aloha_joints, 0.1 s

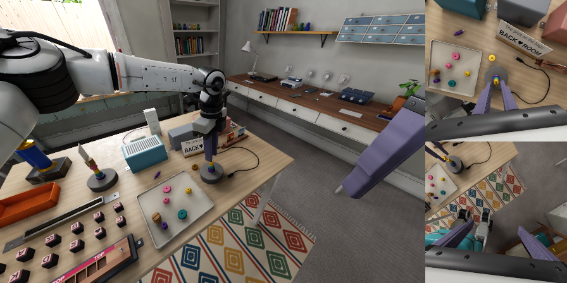R joints -8 132 47 118 -37 94 -128, 288 -237 310, 0 0 -100, 0 -100 0, 128. L joints 112 10 -116 72 -62 78 -60, 531 54 115, 0 0 -100, 92 -40 0, 25. Torso joints 211. Base. Head 6 38. Camera 156 9 473, 78 8 -62, 11 -99 0
[1.963, 0.183, -2.024, 1.250, -1.079, 1.360, -1.055, 0.20, -0.135, 2.298, 0.815, 2.068, -0.652, 1.648, -2.241, 1.00, 0.211, 0.000, 0.000, 0.000, 0.106, 0.665]

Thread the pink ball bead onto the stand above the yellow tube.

[2.033, 0.273, -2.040, 1.392, -1.061, 1.352, -1.039, 0.28, -0.136, 2.301, 0.816, 2.067, -0.651, 1.647, -2.240, 1.00, 0.211, 0.000, 0.000, 0.000, 0.105, 0.665]
